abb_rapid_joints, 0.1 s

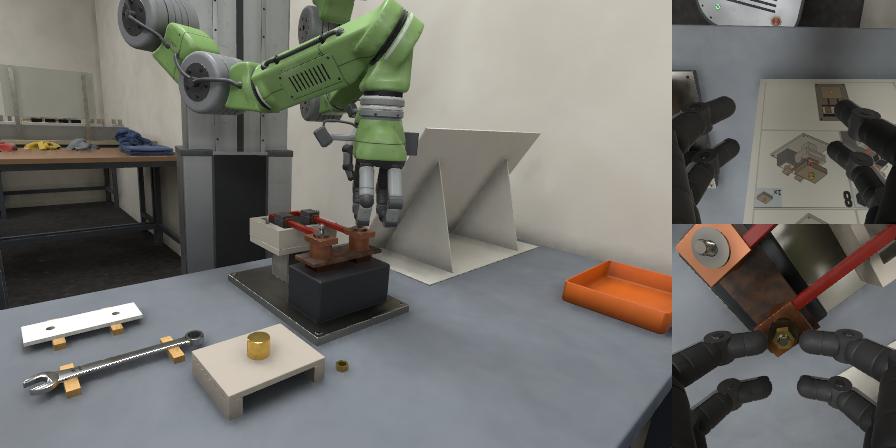R joints -33 7 34 67 127 139 5, 465 55 125, 0 0 -100, -91 42 0, 20, tips 19 -18 130, 18 18 131, -18 17 130, -18 -17 130. L joints -2 -52 44 125 108 162 31, 250 191 168, 0 -1 -100, -20 98 0, 72, tips 18 44 146, 18 -44 147, -18 -44 147, -18 44 147. Torso joints 820. Base. Camera 948 -262 271, -86 45 -25, 46 89 5
T_ROB_R: MoveAbsJ [-33.2,7.3,33.7,67.0,127.1,138.7,4.9], vmax, fine, tool0;
T_ROB_R: g_MoveTo 19.6;
T_ROB_R: Set_thumb [18.9,-17.6,130.2];
T_ROB_R: Set_index [18.4,18.1,130.8];
T_ROB_R: Set_middle [-18.4,16.8,130.1];
T_ROB_R: Set_ring [-18.4,-16.9,130.1];
T_ROB_L: MoveAbsJ [-2.2,-51.6,44.0,125.2,108.0,161.9,31.5], vmax, fine, tool0;
T_ROB_L: g_MoveTo 72.2;
T_ROB_L: Set_thumb [18.4,44.4,146.1];
T_ROB_L: Set_index [18.4,-43.9,146.7];
T_ROB_L: Set_middle [-18.4,-43.9,146.7];
T_ROB_L: Set_ring [-18.4,43.9,146.6];
Set_torso [820.1];
Set_base [0.0,0.0,0.0];

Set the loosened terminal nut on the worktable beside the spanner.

T_ROB_R: MoveAbsJ [-32.4,9.6,29.2,70.0,125.6,140.1,32.0], vmax, fine, tool0;
T_ROB_R: g_MoveTo 19.5;
T_ROB_R: Set_thumb [18.9,-18.0,130.2];
T_ROB_R: Set_index [18.4,18.8,130.4];
T_ROB_R: Set_middle [-18.4,16.7,129.8];
T_ROB_R: Set_ring [-18.4,-16.3,129.7];
T_ROB_L: g_MoveTo 72.5;
T_ROB_L: Set_thumb [18.4,43.8,146.6];
T_ROB_L: Set_index [18.4,-44.0,146.4];
T_ROB_L: Set_middle [-18.4,-44.0,146.4];
T_ROB_L: Set_ring [-18.4,44.0,146.4];
Set_base [0.1,0.0,0.0];
